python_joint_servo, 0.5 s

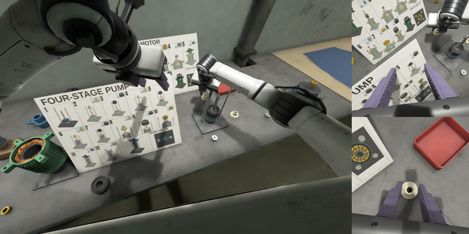R joints 64 25 -66 65 -141 84 75, 656 -268 35, 34 -27 -90, -62 -78 0, 38. L joints 84 21 -64 117 -117 100 62, 469 3 281, 52 -23 -82, -40 -92 0, 63. Torso joints 387. Base. Camera 144 -12 529, 60 -10 -79, -16 -99 0
right.servo_j([1.114, 0.438, -1.145, 1.143, -2.468, 1.462, 1.304])
right.gripper.move(0.038)
left.servo_j([1.468, 0.372, -1.114, 2.048, -2.041, 1.744, 1.090])
left.gripper.move(0.063)
torso.move(0.387)
base.move(0.000, 0.000, 0.000)

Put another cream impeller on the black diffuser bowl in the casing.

right.servo_j([1.103, 0.431, -1.149, 1.129, -2.475, 1.443, 1.308])
right.gripper.move(0.000)
